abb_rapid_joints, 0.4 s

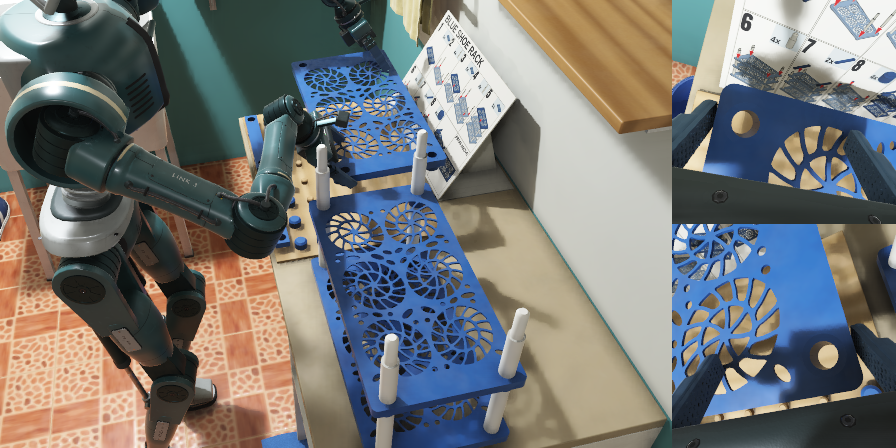R joints 66 20 -85 105 -148 72 86, 496 36 182, 58 27 -77, 12 -96 -24, 110. L joints 87 60 -105 70 -82 40 20, 618 436 185, 53 -12 -84, 15 -96 23, 110. Torso joints 486. Base. Camera 390 -1112 1086, 5 73 -69, 100 -8 -1
T_ROB_R: MoveAbsJ [65.6,19.8,-85.2,104.7,-147.9,72.3,86.0], vmax, fine, tool0;
T_ROB_R: g_MoveTo 110.0;
T_ROB_L: MoveAbsJ [86.7,59.9,-104.7,69.5,-82.0,40.3,19.6], vmax, fine, tool0;
T_ROB_L: g_MoveTo 110.0;
Set_torso [486.3];
Set_base [0.0,0.0,0.0];

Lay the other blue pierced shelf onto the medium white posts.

T_ROB_R: MoveAbsJ [74.9,19.9,-78.7,113.6,-137.2,82.4,86.9], vmax, fine, tool0;
T_ROB_L: MoveAbsJ [98.6,65.8,-102.5,80.7,-85.1,53.4,26.7], vmax, fine, tool0;
Set_base [-0.2,0.1,0.0];
